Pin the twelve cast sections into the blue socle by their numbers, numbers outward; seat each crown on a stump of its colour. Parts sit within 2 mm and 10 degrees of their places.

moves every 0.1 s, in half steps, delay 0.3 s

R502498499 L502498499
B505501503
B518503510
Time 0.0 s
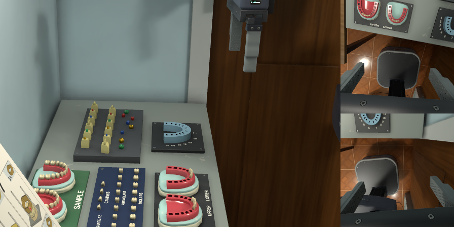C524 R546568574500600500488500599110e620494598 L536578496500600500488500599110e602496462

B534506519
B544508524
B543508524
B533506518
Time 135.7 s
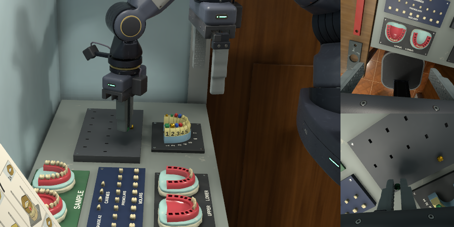C524 R481628529500600499538501592010e536519550 L519578469500600500480500598110e591496447

R571502578500470500500
R561506567502474499500
R544512547501482497500
R525516528499490498500
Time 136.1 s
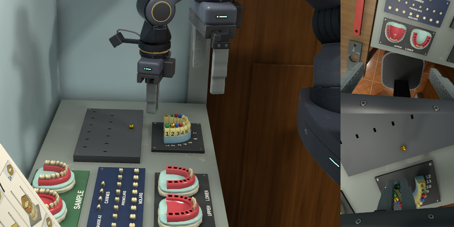C524 R496625546499600500516501599010e545509562 L519578469500600500480500598110e590496447

R510510512500496500500
R505502503
hold
hold
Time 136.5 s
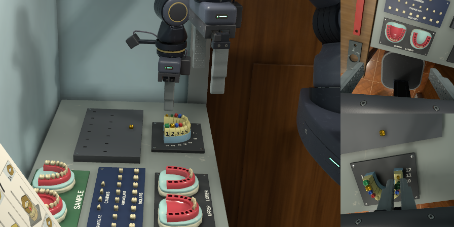C524 R504628554500600499505501600010e549507570 L519578469500600500480500598110e590496447

R503508501
R504516501
R504516501
R502512499
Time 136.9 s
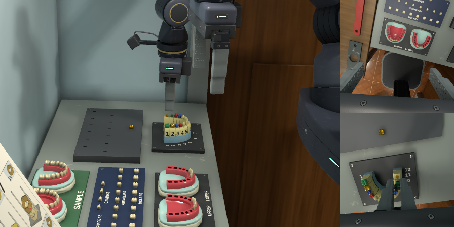C524 R504628554500600500505500600010e549507570 L519578469500600500480500598110e590496447

R500508500
R502506499
hold
R502502499
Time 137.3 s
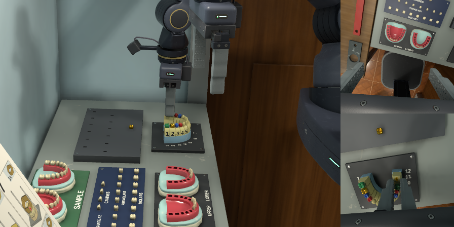C524 R504632555500600500505500600010e547508569 L519578469500600500480500598110e590496447

R502502499
hold
R502502499500500500507
hold
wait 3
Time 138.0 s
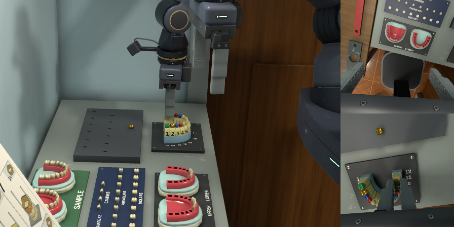C524 R504632555500600500505500600010e546509569 L519578469500600500480500598110e590496447

hold
R502496499
R502486499
R497478499
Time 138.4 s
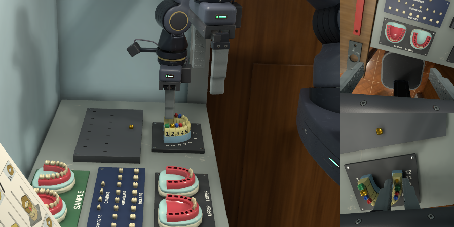C524 R504633555500600500505500600017e546509569 L519578469500600500480500598110e590496447

R475476495500496500500
R449480491500490500500
R424490486500486500500
R410500482500484500500
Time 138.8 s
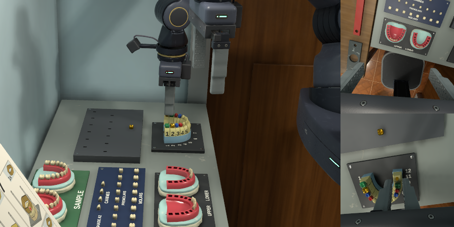C524 R503630554500600500504500600017e547508569 L519578469500600500480500598110e590496447

R422518485500488500500
R444534488500490500500
R468536493
R489528497
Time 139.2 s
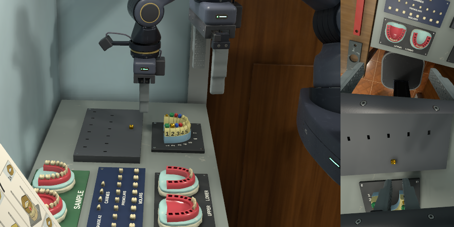C524 R487628551500600500495500600017e541513568 L519578469500600500480500598110e590496447

R500516500
hold
hold
R502498499
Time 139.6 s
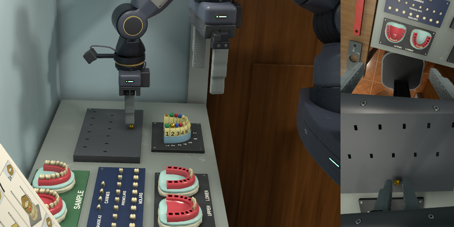C524 R481635550501600500491500600017e534521566 L519578469500600500480500598110e591496447

hold
R500506500501506502500
R500512500501512502500
R501514497
R501510497
hold
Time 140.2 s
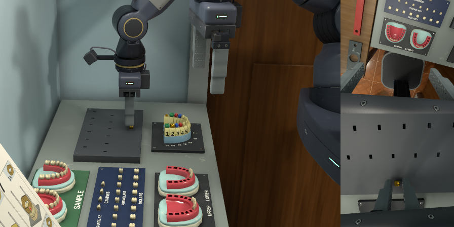C524 R481636550500600500493500600017e534521566 L519578469500600500480500598110e590496447

hold
R503498501500500500497
R502498499500500500496
R502498499
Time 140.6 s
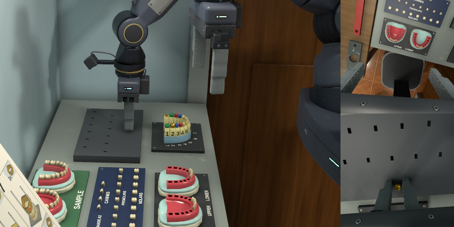C524 R481639550500600500497500600017e533523565 L519578469500600500480500598110e590496447

hold
hold
R502498499500500500497
hold
R502498499500500500497
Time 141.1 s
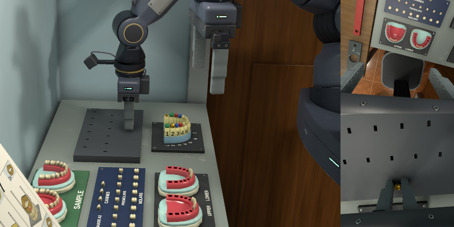C524 R481639550500600500497500600013e533523565 L519578469500600500480500598110e590496447

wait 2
R503496501
R503488501
R503474501
R509456501500502500500
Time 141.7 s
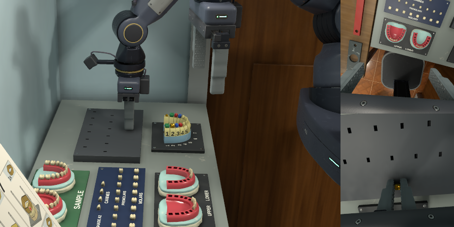C524 R481639550500600500497500600010e533523565 L519578469500600500480500598110e590496447

R522442504
R549444510500506500500
R572460515500510500500
R579482517500510500500
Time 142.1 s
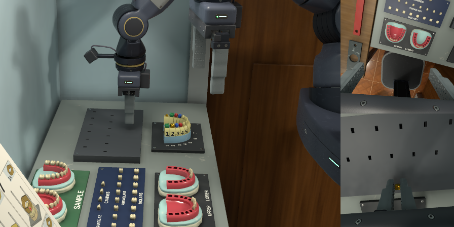C524 R482634550500600500497500600010e535520566 L519578469500600500480500598110e590496447

R572500515500508500500
R547512510500506500500
R527514506
R511510503
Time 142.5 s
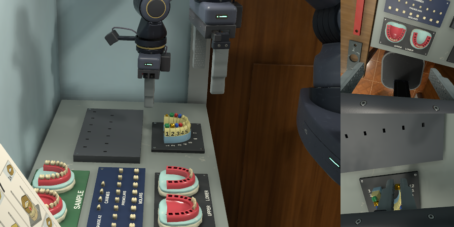C524 R494626553500600500503500600010e545509569 L519578469500600500480500598110e590496447

hold
R503500501
hold
hold
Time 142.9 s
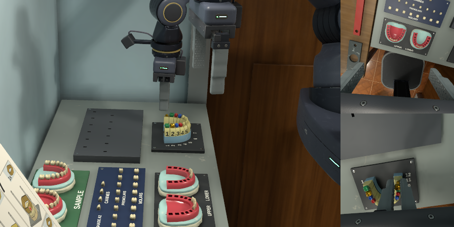C524 R501628555500600500505500600010e547508569 L519578469500600500480500598110e590496447

R502506499500502500500
R504514499
R504516501
R504512499
R502508499
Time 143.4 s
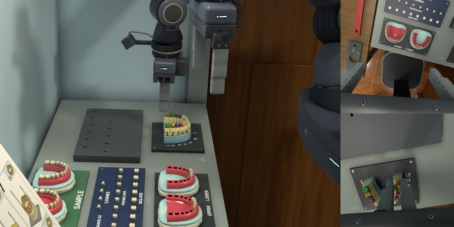C524 R501629555500600500506500600010e547508569 L519578469500600500480500598110e590496447

R502506499
hold
hold
R502502499500500500506
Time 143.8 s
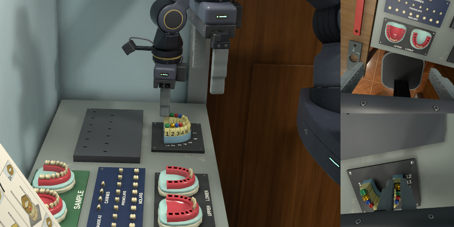C524 R501632555500600500506500600010e545510568 L519578469500600500480500598110e590496447

hold
hold
hold
R502494499
R502484499
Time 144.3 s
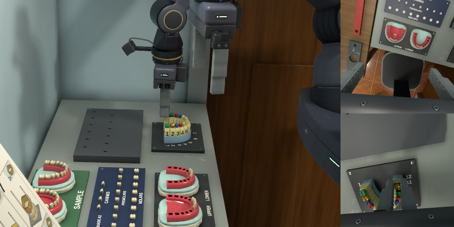C524 R501632555500600500506500600016e545510568 L519578469500600500480500598110e590496447

R502468499
R502452499
R503436497
R506424492
